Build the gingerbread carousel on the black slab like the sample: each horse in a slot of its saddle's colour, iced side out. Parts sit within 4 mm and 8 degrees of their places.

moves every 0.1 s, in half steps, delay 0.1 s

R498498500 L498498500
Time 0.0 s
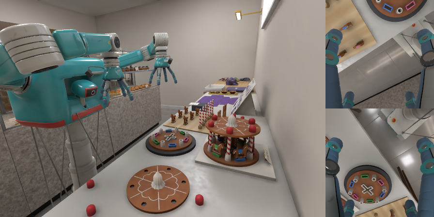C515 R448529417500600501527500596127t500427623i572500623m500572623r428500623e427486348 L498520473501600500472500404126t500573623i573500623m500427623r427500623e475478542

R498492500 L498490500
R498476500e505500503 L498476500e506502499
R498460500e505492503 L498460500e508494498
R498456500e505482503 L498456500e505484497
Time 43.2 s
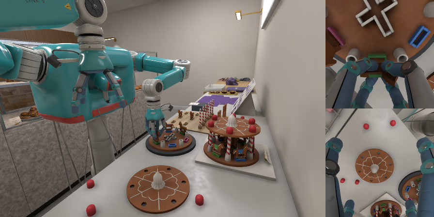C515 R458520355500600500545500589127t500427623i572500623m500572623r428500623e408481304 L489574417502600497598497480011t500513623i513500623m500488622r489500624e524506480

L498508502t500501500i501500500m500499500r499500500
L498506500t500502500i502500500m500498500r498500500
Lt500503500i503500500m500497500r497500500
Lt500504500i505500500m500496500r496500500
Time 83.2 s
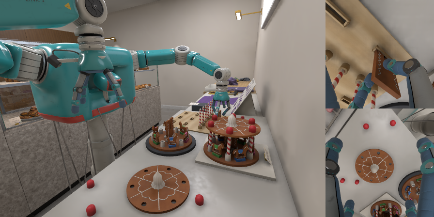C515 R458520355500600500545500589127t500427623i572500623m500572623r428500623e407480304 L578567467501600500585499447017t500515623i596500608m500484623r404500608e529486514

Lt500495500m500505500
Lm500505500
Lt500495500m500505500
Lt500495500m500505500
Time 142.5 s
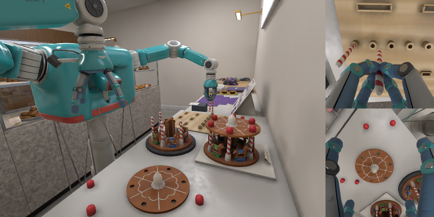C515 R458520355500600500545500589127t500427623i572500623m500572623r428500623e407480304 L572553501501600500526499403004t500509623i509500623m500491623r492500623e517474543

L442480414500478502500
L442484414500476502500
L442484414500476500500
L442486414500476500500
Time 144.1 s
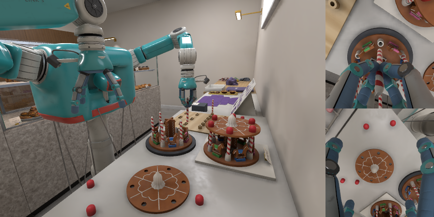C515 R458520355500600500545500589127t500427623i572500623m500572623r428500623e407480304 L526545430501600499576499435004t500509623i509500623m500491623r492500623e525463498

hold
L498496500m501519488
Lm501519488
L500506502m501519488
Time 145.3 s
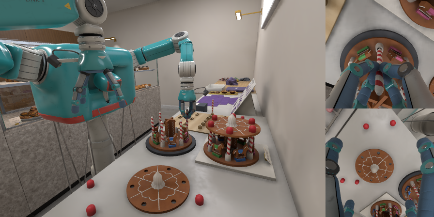C515 R458520355500600500545500589127t500427623i572500623m500572623r428500623e407480304 L526558430501600499576499435004t500509623i509500623m500491623r492500623e527469495

L498508500m502519488
L498506500m502519488
Lm502519488
Lm502519488
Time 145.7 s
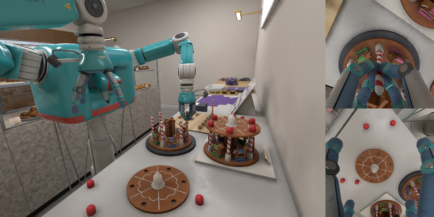C515 R458520355500600500545500589127t500427623i572500623m500572623r428500623e407480304 L526560430501600499576499435004t500509623i509500623m500491623r492500623e527471495

Lm502519488
Lm502519488
L500500502i479501486m502519488r518501488
L500508502t501488493i479501486m502519488r518501488
L498512500t501488493i480501486m502519488r519501488
L498512500t501488493m502519488r519501488
L498508500t501488493i480501487m502519488r519501488
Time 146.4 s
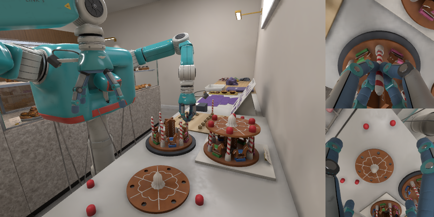C515 R458520355500600500545500589127t500427623i572500623m500572623r428500623e407480304 L526561430501600499576499435004t500509623i509500623m500491623r491500623e527472494

Lt501488493i480501487m502519488r519501488
Lt501488493i480501487m502519488r519501488
Lt501488493i480501487m502519488r519501488
Lt501488493i480501487m502519488r519501488
L498498502t500494497i489500495m501510495r510500495
L498502502t500501500i499500500m500501500r501500500
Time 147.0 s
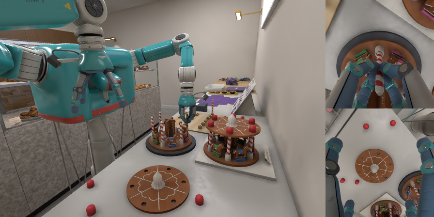C515 R458520355500600500545500589127t500427623i572500623m500572623r428500623e407480304 L526563430501600499576499435004t500509623i509500623m500491623r491500623e527473494

Lt500502500i501500500m500499500r499500500
L498500500t500503499i502500499m500497499r497500499
Lt500503499i503500499m500496499r496500499
Lt500507500i508500499m500492499r491500499
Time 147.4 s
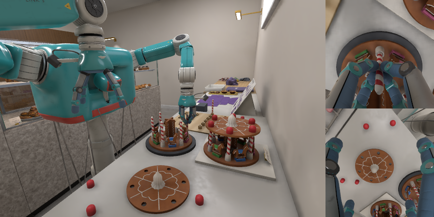C515 R458520355500600500545500589127t500427623i572500623m500572623r428500623e407480304 L526564430501600499576499435009t500511623i511500624m500489624r489500624e527473494

Lt500507501i508500500m500492500r491500500
Lr493500500
L498488500t500503500
L500472500r499500500
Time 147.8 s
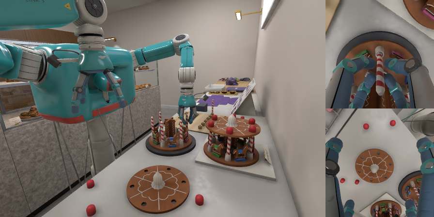C515 R458520355500600500545500589127t500427623i572500623m500572623r428500623e407480304 L526564430501600499576499435023t500518623i518500623m500482623r481500623e527473494

L500456500t500501500
L498442500
L508438517
L525444544
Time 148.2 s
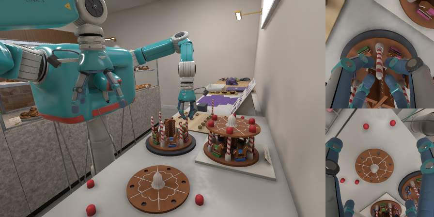C515 R458520355500600500545500589127t500427623i572500623m500572623r428500623e407480304 L526556430501600499576499435026t500520623i520500623m500480623r480500623e526469496

L543460569502506500500
L551476581500512500500
L555490587500518500500e492496579
L555494589500520500500
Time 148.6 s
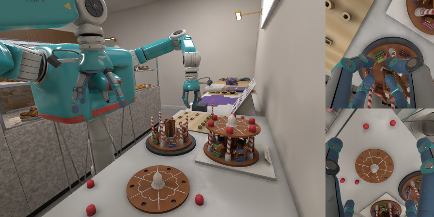C515 R458520355500600500545500590127t500427623i572500623m500572623r428500623e407480304 L534547443501600499573499432026t500520623i520500623m500480623r480500623e525465510

L555494589502522500500
L555496589502522500500
L557496588500524500500
L557494588500524500500
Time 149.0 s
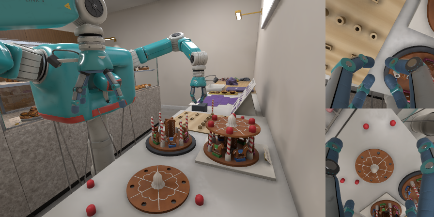C515 R458520355500600500545500589127t500427623i572500623m500572623r428500623e407480304 L546546462501600500562499421026t500520623i520500623m500480623r480500623e523466526

L555494589500522500500
L555494587500522500500e482504540
L555496589500524500500
L557494586502524500500
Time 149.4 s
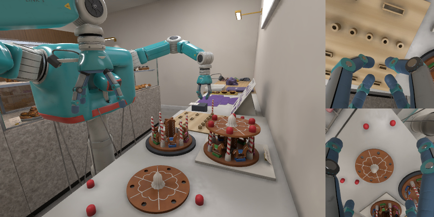C515 R458520355500600500545500590127t500427623i572500623m500572623r428500623e407480304 L559546481500600499548499412026t500520623i520500623m500480623r480500623e519468537

L557496588502522500500
L557494588500522500500
L555494589500522498500
L554498585500518498500
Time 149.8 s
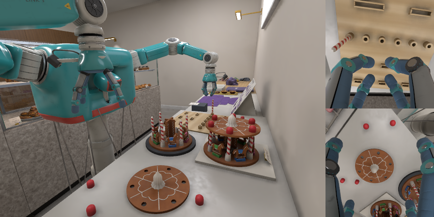C515 R458520355500600500545500589127t500427623i572500623m500572623r428500623e407480304 L571545500500600500532500405026t500520623i520500623m500480623r480500623e516470543

L545504572500512500500
L533510552
L518510529
L506504511
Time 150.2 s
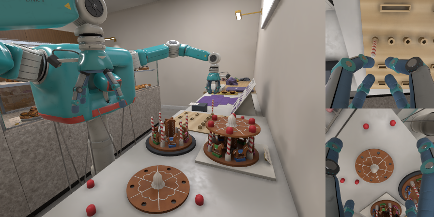C515 R458520355500600500545500589127t500427623i572500623m500572623r428500623e407480304 L581546515500600500524500403026t500520623i520500623m500480623r480500623e517474544

hold
hold
L496516501500502498500
L496538501e504508497
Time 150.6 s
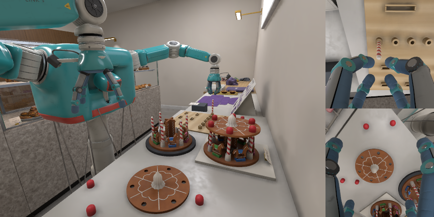C515 R458520355500600500545500589127t500427623i572500623m500572623r428500623e407480304 L582547516500600500523500403026t500520623i520500623m500480623r480500623e517475543

L496556501
L498560500502500498500
L496556501
L498544500
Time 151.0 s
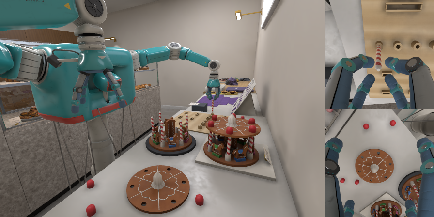C515 R458520355500600500545500589127t500427623i572500623m500572623r428500623e407480304 L582558517501600500523500403026t500520623i520500623m500480623r480500623e518478542

L498532502
L498524500
L500512500
hold
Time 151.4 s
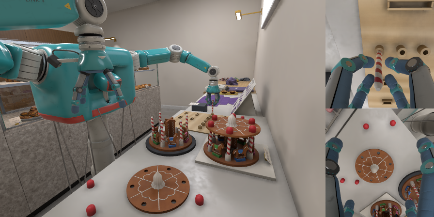C515 R458520355500600500545500589127t500427623i572500623m500572623r428500623e407480304 L582566517501600501522500403026t500520623i520500623m500480623r480500623e520482541

hold
hold
Lt500495500i495500500m500505500r504500500
L498496500
Lt500495500i495500500r504500500
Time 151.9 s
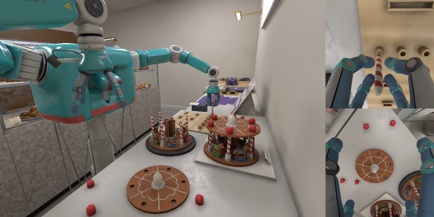C515 R458520355500600500545500589127t500427623i572500623m500572623r428500623e407480304 L582567517501600500522500403020t500517623i517500623m500483623r482500623e520482541

Lt500495500i495500500m500505500r505500500
Lt500495500i495500500m500505500
Lt500495500i495500500m500505500r505500500
Lt500495500i494500500m500505500r505500500
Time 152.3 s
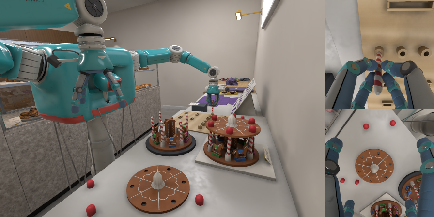C515 R458520355500600500545500589127t500427623i572500623m500572623r428500623e407480304 L582567517501600501522500403011t500512623i512500623m500487623r486500623e520482541

Lt500495500i494500500m500505500r505500500
Lt500500499i498500500m500501500r505500500
Lt500497498i495500497m500505497r503500498
Lt500492495i488500492m500513492r511500493
Lt500486493i481500488m500519488r517500489
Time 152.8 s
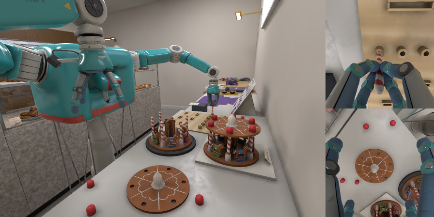C515 R458520355500600500545500589127t500427623i572500623m500572623r428500623e407480304 L582567517501600501522500403007t500510623i510500624m500489624r490500624e520482541

L498488500t500487493m500518489
L498472500t500490495i485500492m500515492r513500493
L493460493t500491495
L482454483
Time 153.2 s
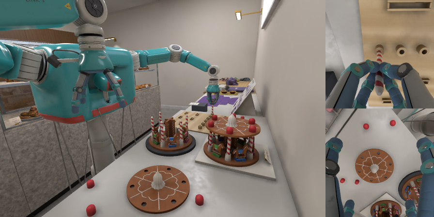C515 R458520355500600500545500589127t500427623i572500623m500572623r428500623e407480304 L582564517502600501523500403004t500508623i509500623m500490623r491500623e519481542

L464456464
L444464444
L431472431500498500500e487464507
L425476425500496500500e490468502
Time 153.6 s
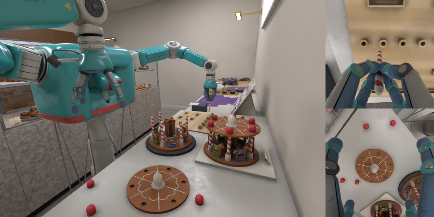C515 R458520355500600500545500589127t500427623i572500623m500572623r428500623e407480304 L573556507502600501523500403005t500508623i509500623m500490623r490500623e516475545

L425478424500496500500
L425480425500496500500
L427480425498496500500
L427478423498494502500
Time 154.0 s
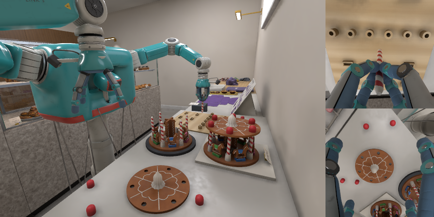C515 R458520355500600500545500589127t500427623i572500623m500572623r428500623e407480304 L557552491502600501526500403005t500508623i509500623m500490623r490500623e515470544

L425478425500494502500
L425480425e513480465
L427480425500496500500
L427480425500496500500
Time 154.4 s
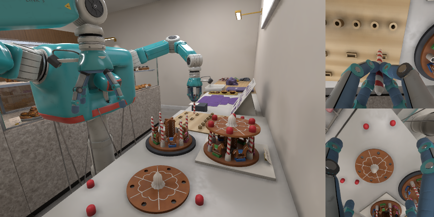C515 R458520355500600500545500590127t500427623i572500623m500572623r428500623e407480304 L542548475502600501528500404005t500508623i509500623m500490623r490500623e517466539

L425480425500496500500
L425478425500496500500
L428482427500496500500e516482429
L430486427500496500500e515482423
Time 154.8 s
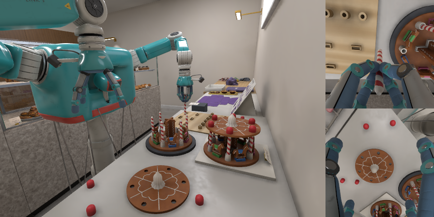C515 R458520355500600500545500589127t500427623i572500623m500572623r428500623e407480304 L526544458502600501531500405005t500508623i509500623m500490623r490500623e521463527

L441498441e512492430
L459514461
L480518482
L493510495
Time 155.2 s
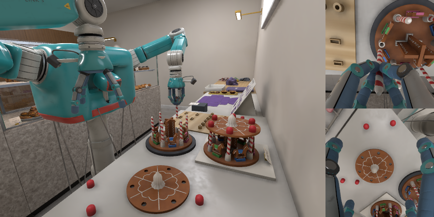C515 R458520355500600500545500589127t500427623i572500623m500572623r428500623e407480304 L515545447502600501533500406005t500508623i509500623m500490623r490500623e524461513

hold
L498498500
hold
L498506500
L496520501
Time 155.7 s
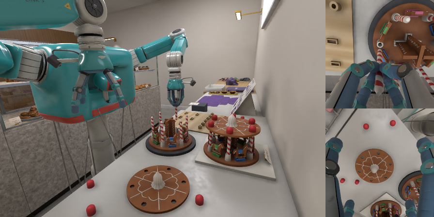C515 R458520355500600500545500589127t500427623i572500623m500572623r428500623e407480304 L515546447502600501533500406005t500508623i509500623m500490623r490500623e524462511

L496534501
L498540500
L498536502
L498526502
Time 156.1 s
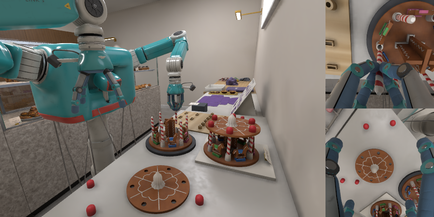C515 R458520355500600500545500589127t500427623i572500623m500572623r428500623e407480304 L514553447502600501533500406005t500508623i509500623m500490623r490500623e526466510

L498516500
L498510500
L498508500
L498508502
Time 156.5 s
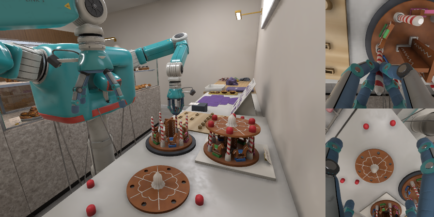C515 R458520355500600500545500589127t500427623i572500623m500572623r428500623e407480304 L514558447502600501533500406005t500508623i509500623m500490623r490500623e527469508

L498506502
L498502500
hold
hold
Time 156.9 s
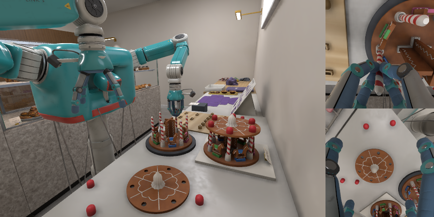C515 R458520355500600500545500589127t500427623i572500623m500572623r428500623e407480304 L514560447502600501533500405005t500508623i509500623m500490623r490500623e527470508

hold
L500504500
L500510500
L498512500
L498510502
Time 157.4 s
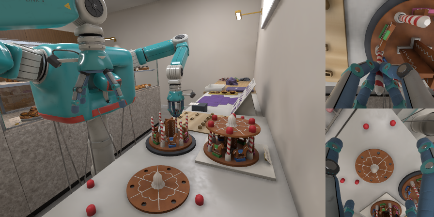C515 R458520355500600500545500589127t500427623i572500623m500572623r428500623e407480304 L515561447502600501533500405005t500508623i509500623m500490623r490500623e527471508

L498506502
hold
hold
hold
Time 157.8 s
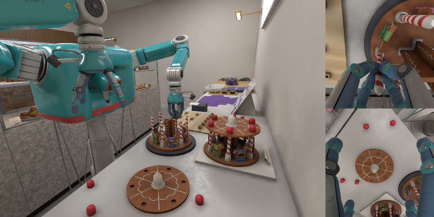C515 R458520355500600500545500589127t500427623i572500623m500572623r428500623e407480304 L515563447502600501533500406005t500508623i509500623m500490623r490500623e528472507

Rt500508500i492500500m500492500r508500500 L498500500t500495497i492500496m500508496r507500496
Rt500512500i488500500m500488500r512500500 L498502500t500499500i499500500m500501500r501500500
Rt500511500i489500500m500489500r511500500 Lt500502500i501500500m500499500r498500500
R501498504t500509499i490500499m500490499r510500499 Lt500503500i503500500m500497500r497500500
R510502518t500506500i490500500m500490500r510500500 Lt500504499i504500499m500496499r496500499
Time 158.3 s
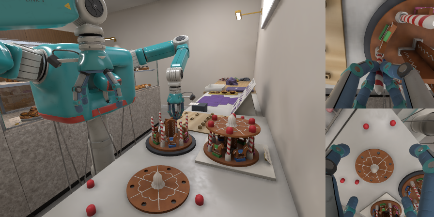C515 R458520355500600500545500589109t500439623i561500624m500561624r439500624e407480304 L514564447502600501533500406008t500510624i510500624m500488624r489500623e528473507

R522508538500498500500t500505500i489500500m500489500r511500500 Lt500508499i509500499m500492499r492500499
R539514561500496500500t500505500i488500500m500488500r512500500 Lt500508500i509500500r493500500
R551518577500492500500t500506500i489500500m500489500r511500500 L500496500i507500500
R554520585500490500500t500508500i489500500m500489500r511500500 L500480500e496484501
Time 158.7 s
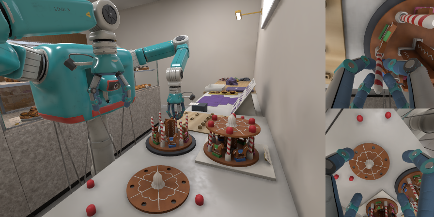C515 R464522364500600500543500590090t500446623i548500623m500548623r452500623e417482307 L514564447502600501533500406022t500518623i518500623m500482623r482500622e528473507

R555520587500490500500t500508500i488500500m500488500r512500500 L500462500i501500500e493472506
R555520587500490498500t500509500i488500500m500488500r512500500 L498442502
R555520587500490498500t500508500i493500500m500493500r507500500 L502432508
R555522587500490498500t500511500i494500500m500494500r506500500 L519436533
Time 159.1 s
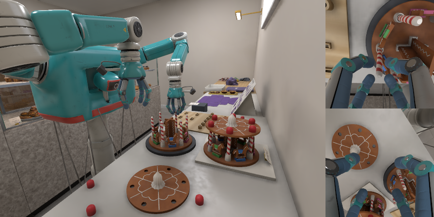C515 R476527383500600500536500593067t500456623i536500624m500536624r464500624e438485319 L515555447502600501533500406025t500519623i520500623m500480623r481500623e526468509

R555522587500488500500t500512500 L540450563
R555520589500488500500t500503499i493500498m500493498r507500498 L554464583
R555520589500490498500t500511496i480500493m500480493r520500493 L557476590500500502500
R555520587502490498500t500503499i496500499m500496499r504500499 L559484590500500502500e465500589
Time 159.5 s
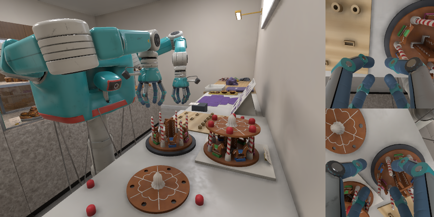C515 R488532402499600500528501596051t500465623i530500623m500530623r470500623e454487335 L524545461502600501533500406025t500519623i520500623m500480623r481500623e522463524

R554520585502490498500t500511498i489500497m500489497r511500497 L559486590e463502579
R554518583500490498500t500499502i510500503m500510503r490500503 L559484590500500500500e462504573
R551518579500492498500 L559484590e462506565
R540514565 L559484590498500502500e464506554
